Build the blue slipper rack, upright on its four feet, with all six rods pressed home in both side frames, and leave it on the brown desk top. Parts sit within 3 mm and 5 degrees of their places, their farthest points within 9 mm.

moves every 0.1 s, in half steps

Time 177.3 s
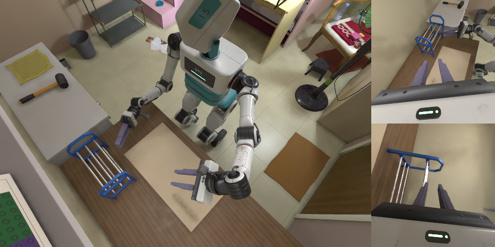C565 R413732327473500404500400500033e465767449 L489683279432571519526500596034e562681320

done
